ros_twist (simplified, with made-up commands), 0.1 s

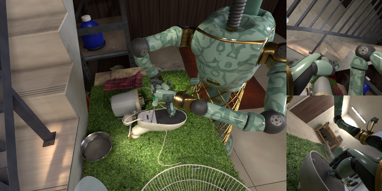R 285 -111 103, 36 35 -86, 37 79 48, 8, tips 12 29 104, 18 50 105, 4 50 105. L 314 -171 291, -56 -83 -4, -82 56 -8, 0, tips 30 -58 87, 18 -34 56, 5 -35 56. Camera 730 144 740, -52 -48 -71, -60 79 -10

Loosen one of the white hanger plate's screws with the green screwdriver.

right_twist: {linear: {x: 0.006, y: -0.005, z: -0.008}, angular: {x: 0.00, y: 0.00, z: 0.00}}
right_gripper: {position: 0.028}
right_thumb: {thumb_x: 0.000, thumb_y: 0.000, thumb_z: 0.000}
right_index: {index_x: 0.000, index_y: 0.000, index_z: 0.000}
right_middle: {middle_x: 0.000, middle_y: 0.000, middle_z: 0.000}
left_twist: {linear: {x: 0.073, y: -0.039, z: 0.013}, angular: {x: -0.21, y: 0.22, z: 1.30}}
left_gripper: {position: 0.000}
left_thumb: {thumb_x: 0.000, thumb_y: 0.000, thumb_z: 0.000}
left_index: {index_x: -0.011, index_y: -0.004, index_z: -0.004}
left_middle: {middle_x: 0.000, middle_y: 0.025, middle_z: -0.014}
